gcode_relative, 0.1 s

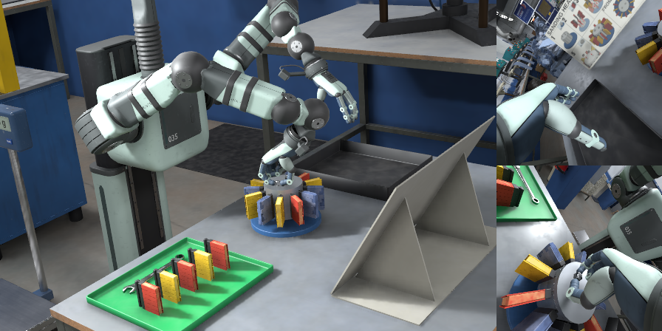R 456 -34 102, 1 0 -100, -97 -26 -1, 5, tips 14 26 90, 15 51 91, 6 37 56, -8 35 48. L 442 243 184, 0 1 -100, -100 4 0, 81, tips 13 10 103, 18 -89 104, 3 -89 105, -11 -90 102. Base. Camera 1416 -1276 784, -60 71 -37, 79 61 -9

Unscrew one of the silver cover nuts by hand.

T1 G91 G1 X0.5 Y0.1 Z0.1 A0.1 B0.1 C-11.7 S10.4
T1 M100 (thumb) 0.0 -1.3 0.0
T1 M100 (index) -0.5 3.1 -0.2
T1 M100 (middle) 0.0 0.0 0.9
